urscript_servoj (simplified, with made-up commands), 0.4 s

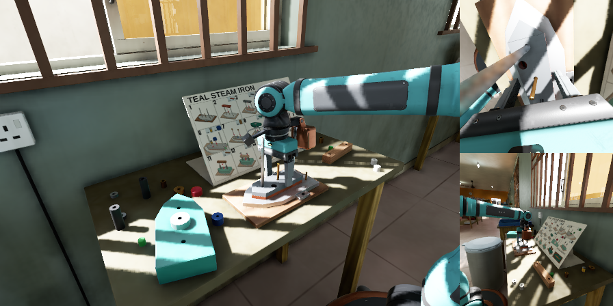R joints -29 -16 115 2 87 111, 408 205 56, -11 -2 -99, 98 15 -11, 70. Camera -101 584 448, 82 -37 -44, -43 -90 -5
servoj([-0.5138, -0.2845, 2.0110, 0.0363, 1.5190, 1.9339])
rq_move(92)

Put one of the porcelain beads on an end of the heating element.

servoj([-0.4980, -0.2821, 1.8676, 0.0348, 1.6600, 1.9232])
